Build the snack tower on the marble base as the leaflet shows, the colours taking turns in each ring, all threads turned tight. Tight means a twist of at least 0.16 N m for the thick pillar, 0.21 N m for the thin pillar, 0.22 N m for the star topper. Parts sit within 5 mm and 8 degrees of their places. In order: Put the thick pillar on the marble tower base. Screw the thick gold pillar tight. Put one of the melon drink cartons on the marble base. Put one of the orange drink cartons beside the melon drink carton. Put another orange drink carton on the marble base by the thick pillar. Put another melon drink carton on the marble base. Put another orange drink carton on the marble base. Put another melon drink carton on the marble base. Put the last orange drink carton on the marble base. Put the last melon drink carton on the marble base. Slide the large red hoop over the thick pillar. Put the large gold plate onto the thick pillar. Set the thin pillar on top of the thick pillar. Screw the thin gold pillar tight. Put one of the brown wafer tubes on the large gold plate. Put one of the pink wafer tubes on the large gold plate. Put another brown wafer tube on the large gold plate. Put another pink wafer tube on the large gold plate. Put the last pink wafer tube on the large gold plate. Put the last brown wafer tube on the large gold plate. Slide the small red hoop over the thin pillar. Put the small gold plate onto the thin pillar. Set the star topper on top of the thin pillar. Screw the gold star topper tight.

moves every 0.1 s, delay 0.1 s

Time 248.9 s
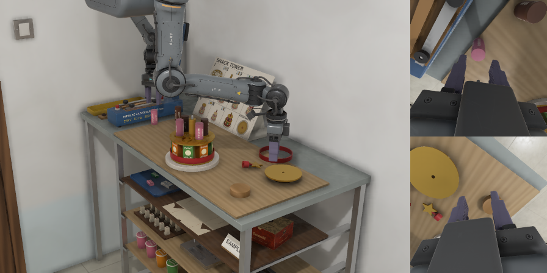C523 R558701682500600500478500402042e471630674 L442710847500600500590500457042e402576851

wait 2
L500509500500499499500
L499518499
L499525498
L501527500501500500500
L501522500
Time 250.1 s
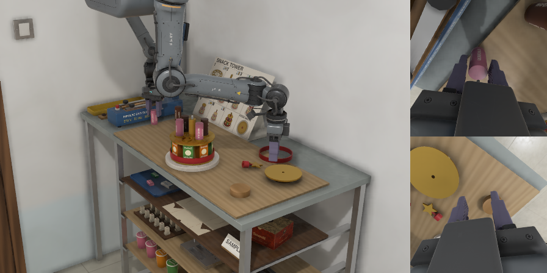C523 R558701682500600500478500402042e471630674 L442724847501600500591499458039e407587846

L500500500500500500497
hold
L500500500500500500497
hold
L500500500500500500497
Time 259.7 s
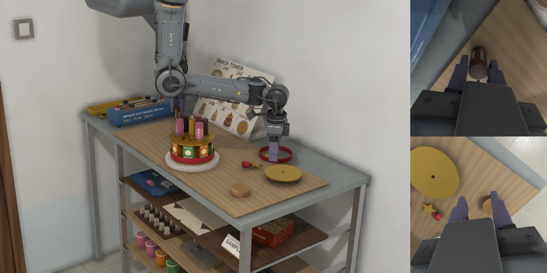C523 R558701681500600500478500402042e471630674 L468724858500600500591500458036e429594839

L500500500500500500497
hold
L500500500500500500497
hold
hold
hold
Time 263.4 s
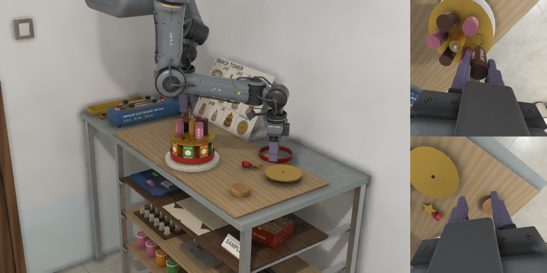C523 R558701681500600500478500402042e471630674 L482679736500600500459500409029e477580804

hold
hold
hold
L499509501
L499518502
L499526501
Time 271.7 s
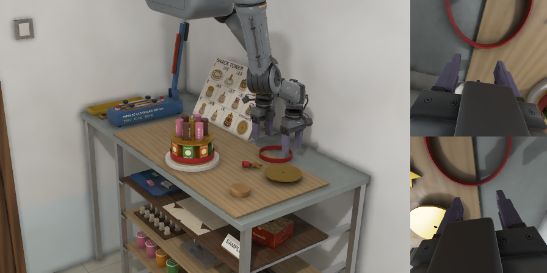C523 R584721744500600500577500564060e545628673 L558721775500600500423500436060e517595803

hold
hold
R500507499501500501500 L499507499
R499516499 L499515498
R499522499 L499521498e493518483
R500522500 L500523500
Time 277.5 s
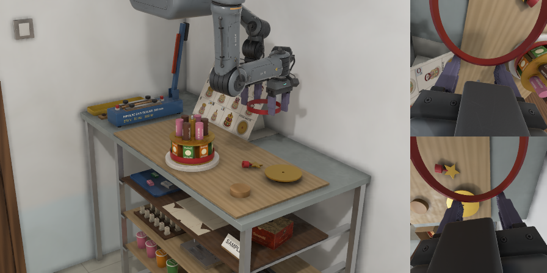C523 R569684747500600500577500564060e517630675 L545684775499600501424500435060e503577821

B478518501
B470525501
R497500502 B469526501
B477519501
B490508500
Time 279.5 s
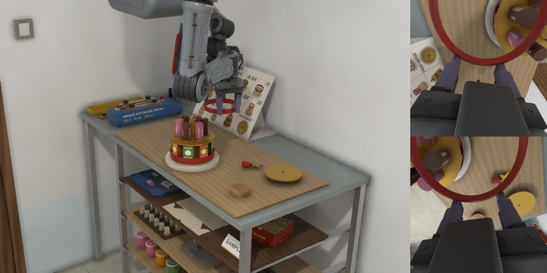C523 R519681737501600500595500530060e488628653 L507681773500600501405500469060e478575829

R450495489501517501500 L472496488499517500500e498499502
R451496490501516501500 L472497486499517500500e499501501
R457500492501514501500 L475500487499515500500e500502499
R465504494501512500500 L480505489499513500500
R477510496500508500500 L487511491499509500500
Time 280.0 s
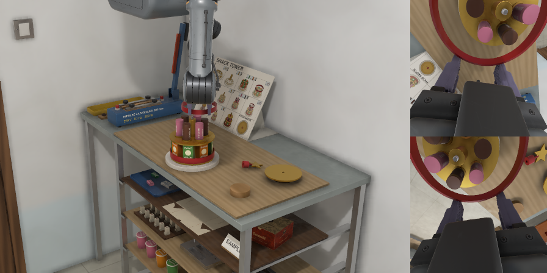C523 R493680731500600500600500500060e496626640 L492680767500600501400500500060e478574830

R488515499500504501500 L492515494
R495515501 L496515496499502500500
R499512502 L499513497
R501508502 L500508497
R501504502 L499504497
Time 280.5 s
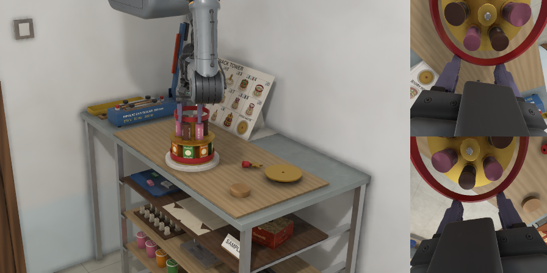C523 R486687729500600499600500492060e501626640 L489687766500600501400500508060e477579829

hold
hold
hold
R501503503 L499503498
R501506503 L500506498
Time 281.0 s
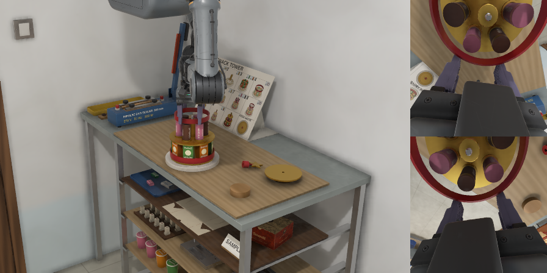C523 R486689729500600499600500492060e501626640 L489689766500600501400500508060e477580828

R501507503 L500508498
R501507502 L500508498
R500505502 L499506498
R500503502 L499503497
hold
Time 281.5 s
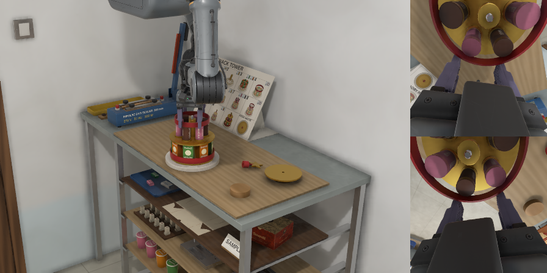C523 R486692729500600499600500492060e501626641 L489692766500600500400500508060e476582828

R501500502
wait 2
R501506502 L500506497
R501513502 L500513497e494511498
R500518502 L499518497e488517498
R500520502 L499521497
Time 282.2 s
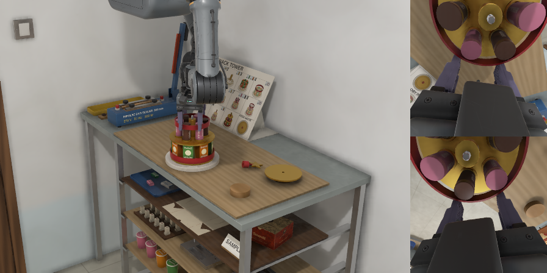C523 R486696729500600499600500492060e501626641 L489695766500600501400500508060e475584827

R500517503 L499518498
R501513503 L500513498
R501510503 L500510498
R500507502 L499508497
R500504502 L499505497
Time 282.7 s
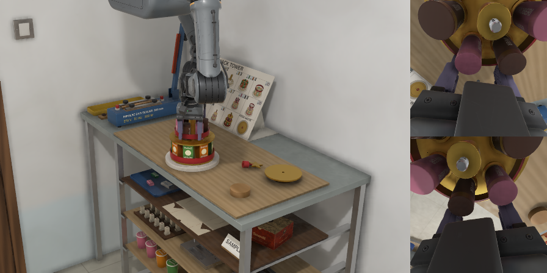C523 R486704729500600499600500492060e503626644 L489704766500600501400500508060e472590825

R500502502 L499502497
L500501497
hold
hold
R500500499 L500500501
R500500496 L500500504
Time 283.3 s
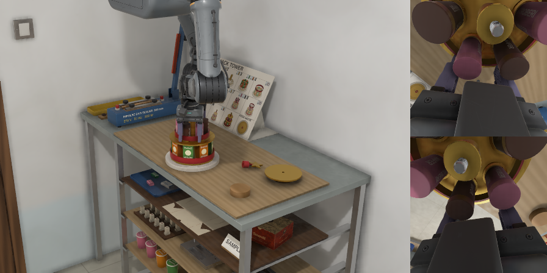C523 R486706729500600499600500492060e503627644 L489706766500600500400500508060e472591824

R500500494 L500500506
R499500494 L500500506
R500500495 L500500504
R500498498 L500498502
R500491499 L501490501
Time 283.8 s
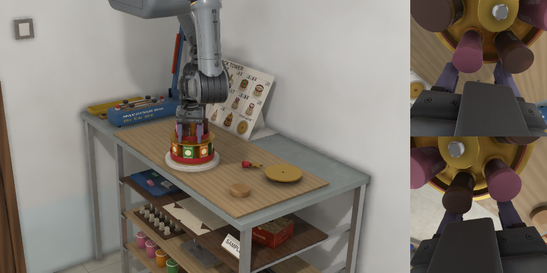C523 R486706727500600500600500492060e504626641 L489706768500600500400500508060e471590826

R500482500 L501479501
R500468500 L500462500
R500458500 L499450500e505474513
R500461500 L500452501e507473511
R501469500 L501461500e506479508
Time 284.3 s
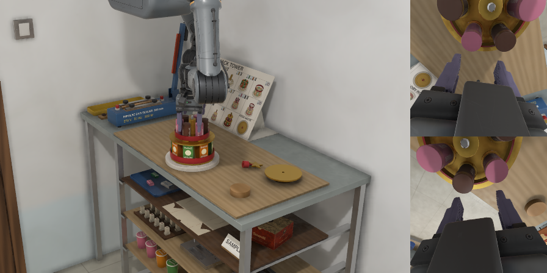C523 R485692726499600500600501492060e502625638 L489690768500600500400500509060e471582831

R500478499 L500473500e504486504
R500486499 L499484500e503490502
R500493500 L500491500e502494501
R500497501 L500495500
hold
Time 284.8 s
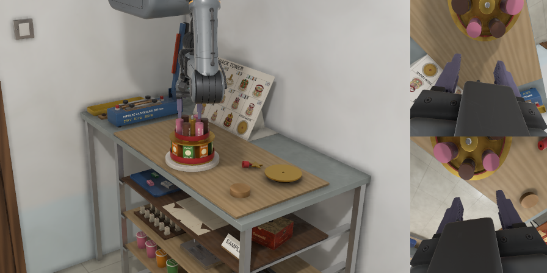C523 R486681726500600500600500492060e501624637 L489677769500600500400500508060e473574834

R501499500 L500500500
hold
R500500500
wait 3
L501499500
hold
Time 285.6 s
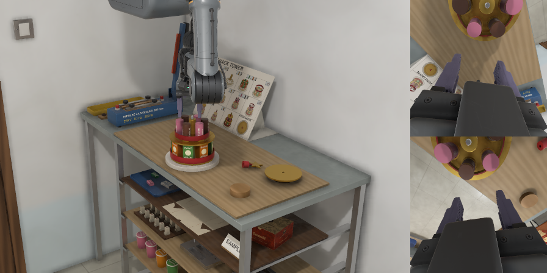C523 R486681726500600500600500492060e500624637 L489676769500600500400500508060e473574834

hold
hold
B500497500
B501487500
B503473500
B505460500
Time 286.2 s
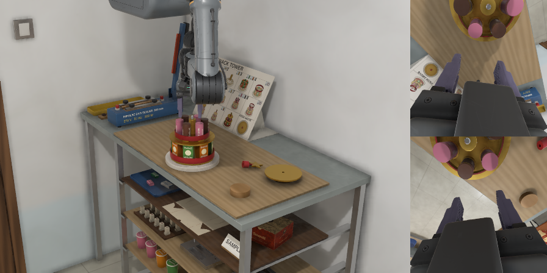C523 R487681725499600500600501492060e502624635 L490675767500600500400500508060e475574832

B505451499
B505444499
B506441500
B506441500
R500499501 B506445499
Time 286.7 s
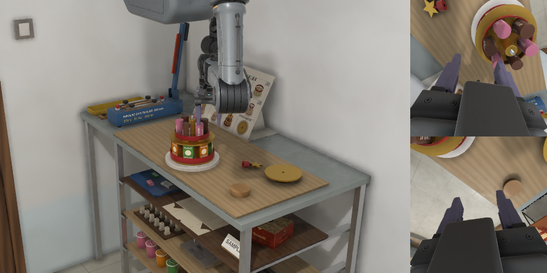C523 R505681703500600500600500492060e520624614 L509676746500600500400500509060e493574811

B505453499
B504463500
B502476500
B501489500
hold
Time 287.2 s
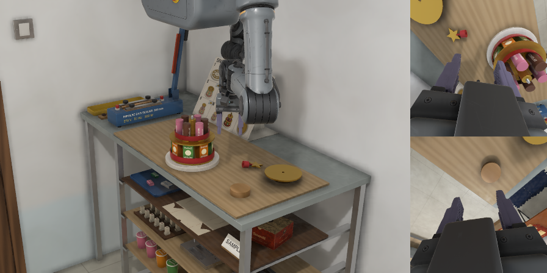C523 R521680685500600500600500492060e535624596 L525676727500600500400500509060e509574793

L499500501
hold
hold
hold
R507504501500497500500 L506506500500496500500
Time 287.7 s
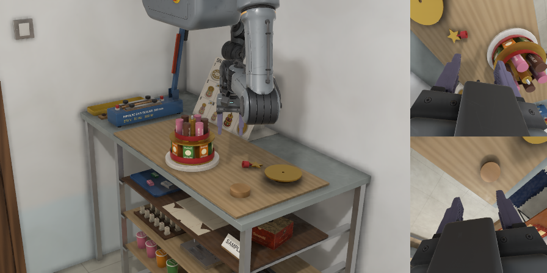C523 R521680685500600500600500492060e535624596 L524676727500600500400500509060e509574792

R516509502500494500500 L515515499500490500500
R529516504500490500500 L527527497500483500500
R540523505500486500500 L537537496500476500500
R548527506500483500500 L542542496500472500500
R550528506500482500500 L544543496500471499500
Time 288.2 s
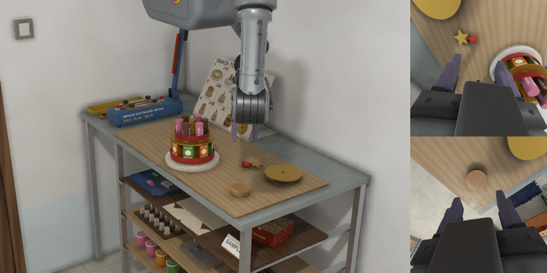C523 R536689687499600500599501510060e529625597 L538689726500600500402500478060e511581787

R550528506500482499500 L543544497500472499500e512526467
R550528506500483499500 L539543497500474499500
R551528507500483499500 L529539497500481499500
R550528507501482500500 L517535499500489500500
R548527506501483500500 L508526500500495500500
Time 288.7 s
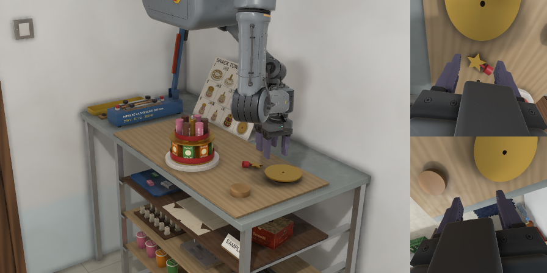C523 R564705691500600499590500543060e530628609 L557713724500600500422500438060e517596769

R544525506500485500500 L503516500
R536521505500487499500 L499510501
R527516504500491499500 L500505500
R515513501500495500500
R506510501
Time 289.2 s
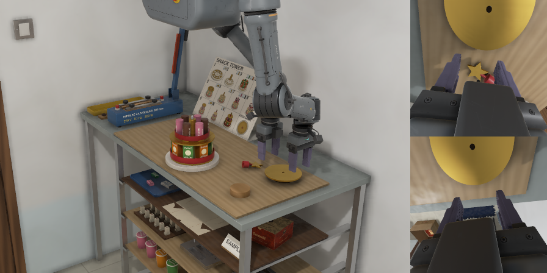C523 R584717693500600500577500563060e547629620 L559720724500600500423500436060e517601762

R501507500500499500500
R500504500
hold
hold
hold
R500508499 L500508500
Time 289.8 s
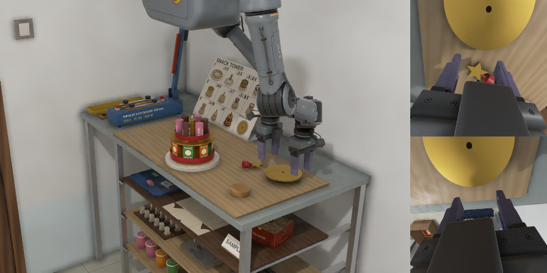C523 R584720693500600500576500564060e549628621 L559720724500600500423500436060e517601762

R500516499501500499500 L500516500
R500521499 L499522499500500499500
R500523499 L500523499
R500518500 L500519500
R500512500 L501512500
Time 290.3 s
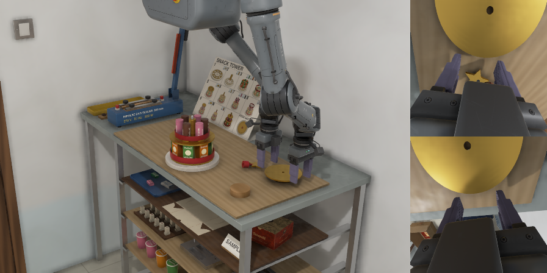C523 R585727693501600500577499564060e552628624 L558727724500600500423500436060e516605755

R500507500 L500507501
R500503501 L500504500
R499501502 L501502498
R497500504 L503500495
R496500505 L504499495
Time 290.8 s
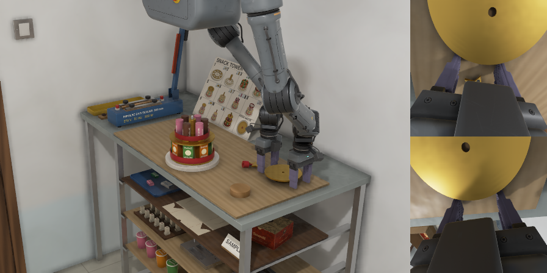C523 R584732693501600500576499564060e553627626 L559733724501600500423501436060e516607751

R496500504 L504500496
R496500503 L504500497
R495500503500500501500 L504500497
hold
hold
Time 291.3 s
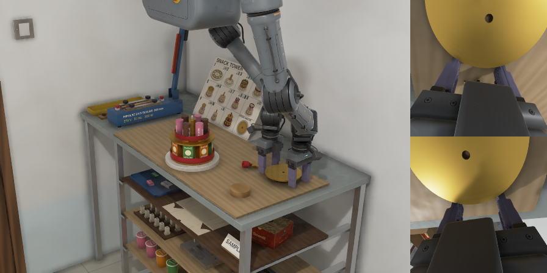C523 R584732695501600500577499563060e553628627 L559733723500600500423500436061e517607748

R496492503 L504491496
R496482503 L504481496e505489516
R496470503 L504469497e506483526
R496461504 L504460497
R496456504 L504455497
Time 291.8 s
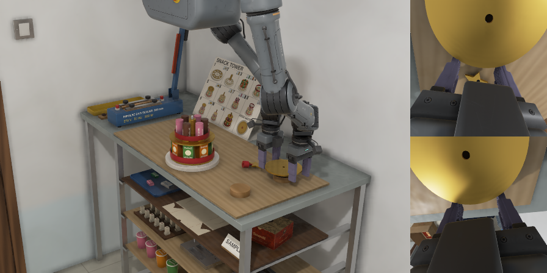C523 R584725695501600500577500563061e551628623 L559725723500600501423501436061e518603755

R496455503 L504453496
R496456503 L504453495
R496457503 L504455496
R497463503 L504461496e505482514
R496470503 L504469496
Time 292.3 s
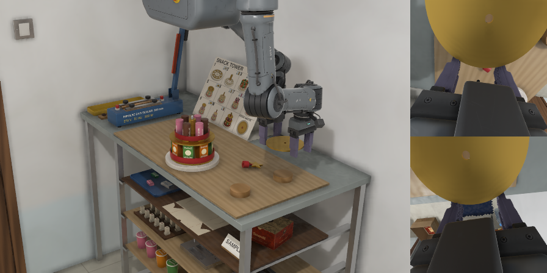C523 R583701695501600500577500563061e539630622 L559701723500600501423501436061e518593770

R496479502 L504478496
R496487503 L504485496
R497493502 L504490496
R497496502 L504494496
hold
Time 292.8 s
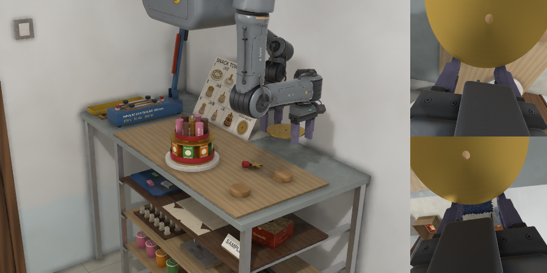C523 R583690694501600500577500563061e531630627 L559691723500600501423501436061e519588774

hold
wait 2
B499501500
B498503500
B497504500
L504498497 B496504500
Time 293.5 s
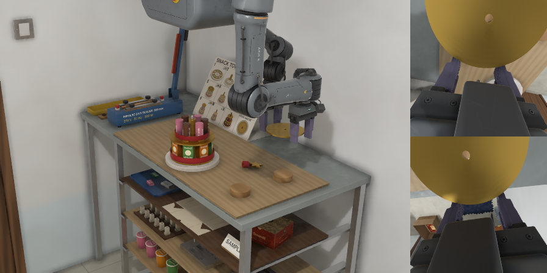C523 R582690695501600500577500563061e530630627 L558690723500600501423501436061e518588774

B495504500
B494505500
B493506500
B493507500
B493507500
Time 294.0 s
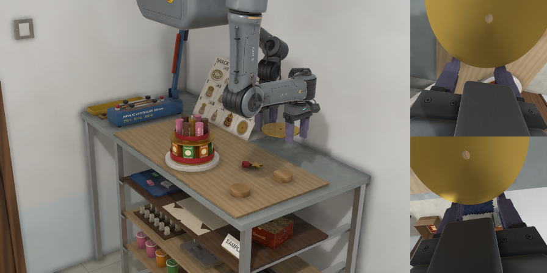C523 R578690695501600500578500563061e526630628 L554690723500600501423500436061e515588775

B493507500
B493507500
B493507500
B493506500
B494505500
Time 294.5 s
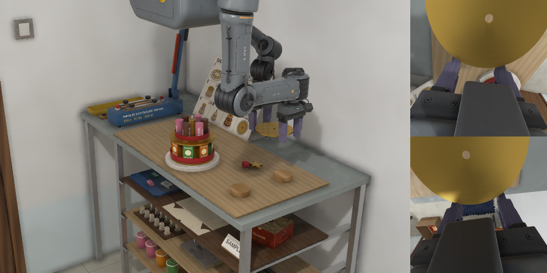C523 R573690696501600500578500563061e521630629 L549690724500600501423501436061e509588776

B494505500
B495505500
B496504500
hold
B499501500
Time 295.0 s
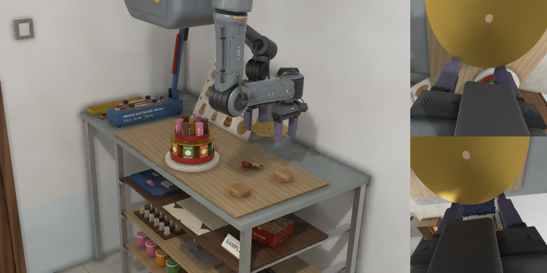C523 R569690697500600500578500563061e517630629 L545690725500600501423500436061e505588776

hold
B499501500
B498502500
B497503500
B496504500
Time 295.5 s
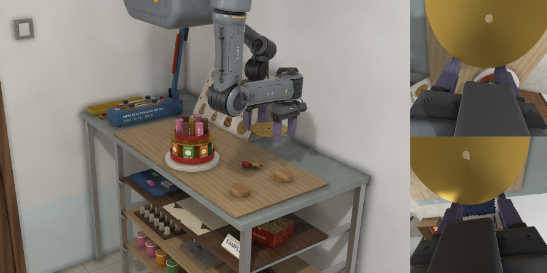C523 R568690697501600500578500563061e516630630 L544690725500600501423501436061e504588776

B495505500
B494505500
B493506500
B493507500
B493507500
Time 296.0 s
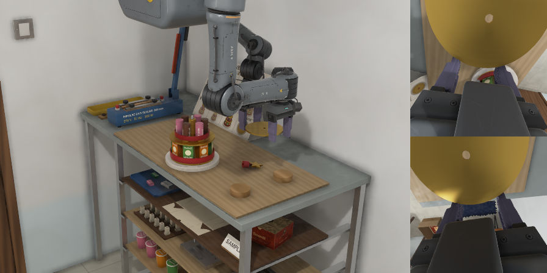C523 R564690697501600500578500563061e512630630 L540690725500600501423500436061e500588777

B493507500
B493506500
B493506500
B494506500
B495505500
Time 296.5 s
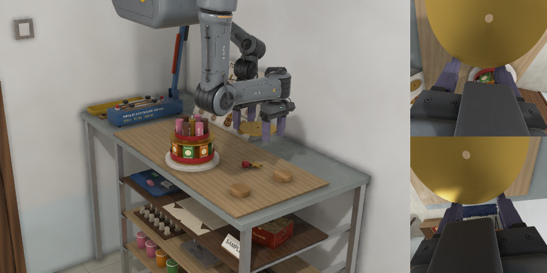C523 R559690698501600500578500563061e507630631 L535690726500600501423500436061e495588778

B496504500
B496503500
B497502500
hold
hold
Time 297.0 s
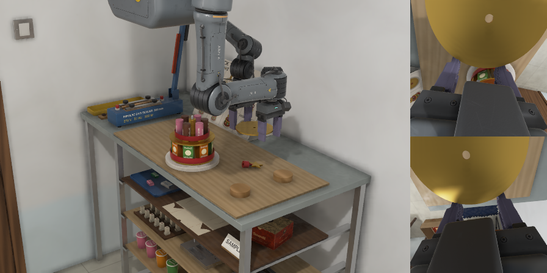C523 R556690699500600500578500563061e503630631 L532690727500600501423500436061e492588778

R497499503
hold
hold
R497499503 L504497497
R495496504 L502493498
R491492506 L498490500499500499500
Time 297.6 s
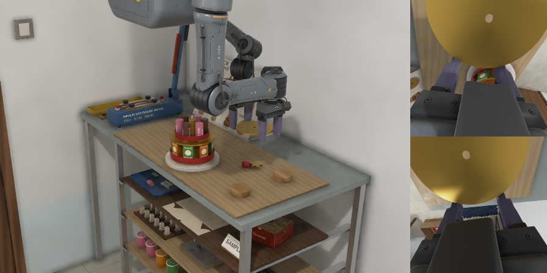C523 R556689699501600500578500563061e503630631 L532690727500600501423500436061e492588778

R480490512501501500500 L489489507499501499500
R470491518501502500500 L480489514499503499500
R461492522501503501500 L472491519499504500500
R457493524501504501500 L469493521499505500500
R454494526501504501500 L467493523499505499500
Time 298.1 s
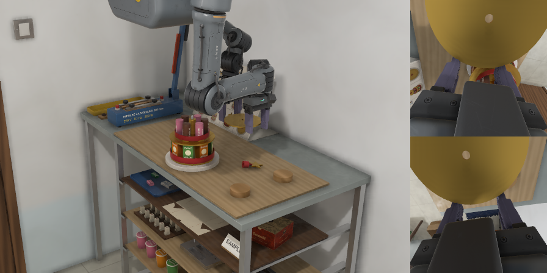C523 R543685706501600499581500559061e499630632 L520685735499600501420500441061e485585788

R454494526501504501500 L467493523499505499500e469488528
R454494526501504501500 L466493523499505499500e468487526
R455494526501504501500 L467493522499505499500e465487524
R455493526501504501500 L466493522499505499500
R455493526502504500500 L466493522499505499500
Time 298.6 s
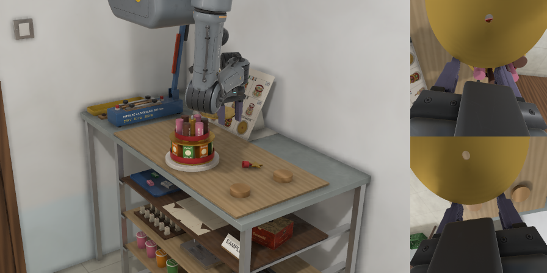C523 R520682718501600499586500550061e499630633 L500682749500600501414500449061e467579803

R455494526502504500500 L466494522499505500500
R458494525501504501500 L469495520499504500500
R463497522501503501500 L474498517499503499500
R470503518502503501500 L480503512499503499500
R480510512 L488510506
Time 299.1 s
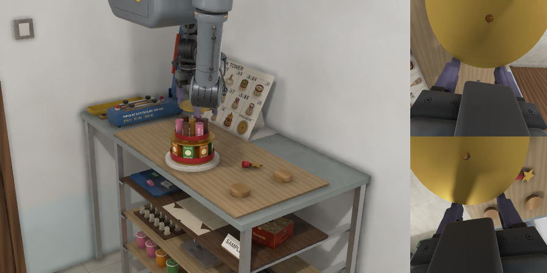C523 R499680729501600499590499543061e500629640 L482681762500600501410500457061e444572811

R489514508501500501500 L496515501e497504499
R495514505 L501515498499500499500e503505498
R497511504 L503511497
R497506504 L502507496
R497503504 L503503496
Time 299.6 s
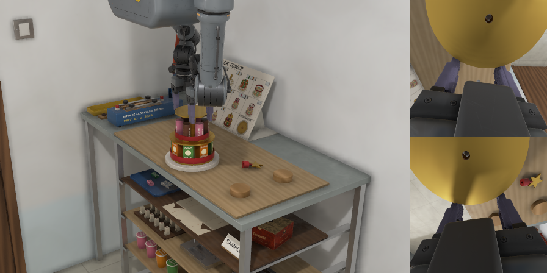C523 R496688731501600499591500542061e503629643 L480688764500600501409500458061e440574811

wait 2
L503499496
hold
L503500496
R497501503 L503502496
R497504503 L502504496
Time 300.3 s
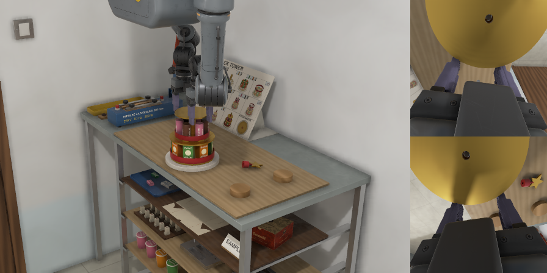C523 R495688731501600499591500542061e504629643 L479689764500600501409500458061e441574811

R497505504 L503505496
R497504504 L503505496
R497502503 L503503496
R497501503 L503501496
L503500496
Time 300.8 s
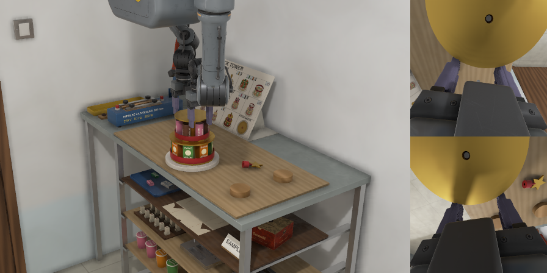C523 R495691731501600499591500542061e505629643 L479691764500600501409500458061e441576810

hold
hold
R498502504 L503503496
R498505504 L503506496
R497505503 L503505496
R497502503 L503502496
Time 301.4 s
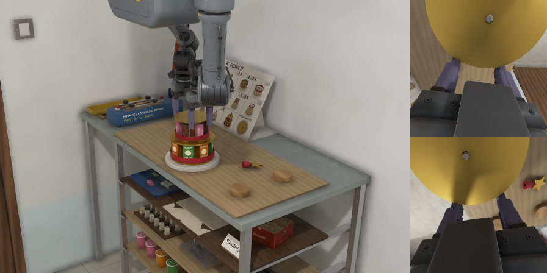C523 R495693731501600499591500542061e506629644 L479693764500600501409500458061e441577810

R498500504
hold
hold
hold
R499498500 L502499499
R501498497 L500499503
